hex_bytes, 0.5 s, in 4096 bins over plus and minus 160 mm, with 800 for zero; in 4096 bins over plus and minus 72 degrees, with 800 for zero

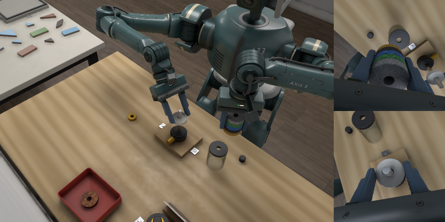R 45 697 609, 34 79 -50, -84 1 -55, 49. L 189 628 514, -1 100 0, -99 -1 16, 49. Base. Camera 1639, 1 74 67, 100 -1 0

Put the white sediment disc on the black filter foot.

654816A208008008009BF8008008008008008009B8800800800
